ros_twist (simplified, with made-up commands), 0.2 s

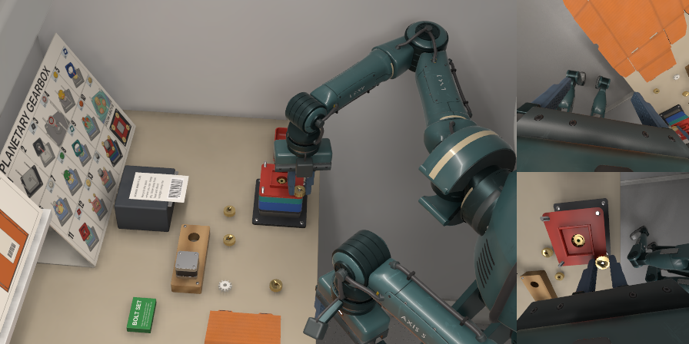R 198 -483 96, 0 0 -100, -88 48 0, 23. L 410 -73 247, 0 0 -100, 0 -100 0, 110. Base. Camera 877 372 1268, -39 -58 -72, -84 54 2

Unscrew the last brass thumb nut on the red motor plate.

right_twist: {linear: {x: -0.002, y: 0.001, z: 0.000}, angular: {x: -0.01, y: 0.01, z: 2.10}}
right_gripper: {position: 0.013}
left_twist: {linear: {x: 0.000, y: 0.000, z: 0.000}, angular: {x: 0.00, y: 0.00, z: 0.00}}
left_gripper: {position: 0.110}
cmd_vel: {linear: {x: 0.000, y: 0.000}, angular: {z: 0.00}}
